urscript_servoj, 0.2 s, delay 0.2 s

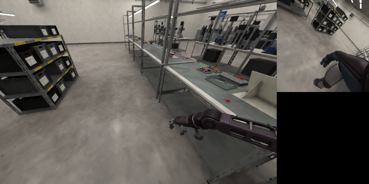R joints 85 97 -102 128 78 -40 4, 370 -305 123, 0 0 -100, 87 49 0, 42, tips 13 12 105, 20 67 105, 5 67 105, -8 34 55, -18 33 50. Torso joints 761. Base. Head -14 35. Camera 136 -24 599, 79 -20 -58, -25 -97 0
servoj([1.4848, 1.6853, -1.7734, 2.2264, 1.3527, -0.6946, 0.0713])
rq_move(121)
set_thumb([0.013, 0.012, 0.105])
set_index([0.020, 0.067, 0.105])
set_middle([0.005, 0.067, 0.105])
set_ring([-0.008, 0.034, 0.055])
set_little([-0.018, 0.033, 0.050])
set_torso([0.761])
set_base([0.000, 0.000, 0.0000])
set_head([-0.2509, 0.6189])

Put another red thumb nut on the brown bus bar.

servoj([1.4847, 1.6870, -1.7734, 2.2276, 1.3523, -0.6942, 0.0713])
rq_move(120)
set_middle([0.005, 0.067, 0.106])
set_little([-0.017, 0.033, 0.050])
set_base([0.040, 0.000, -0.0003])
set_head([-0.2529, 0.6194])
